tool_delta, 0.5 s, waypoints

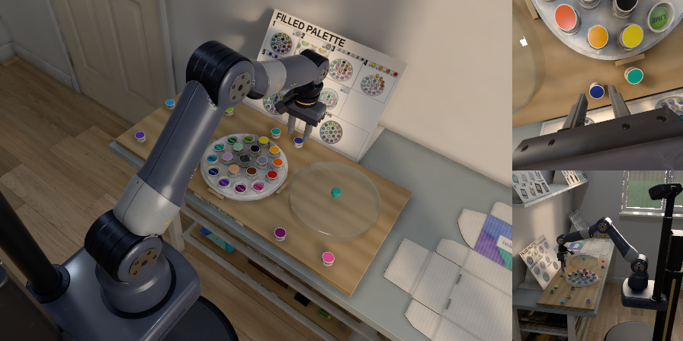R 167 798 819, 0 100 0, -81 0 58, 38. Base. Camera 867, 4 76 65, 100 -6 0

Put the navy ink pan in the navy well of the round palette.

R499498526500499500500 B500500500
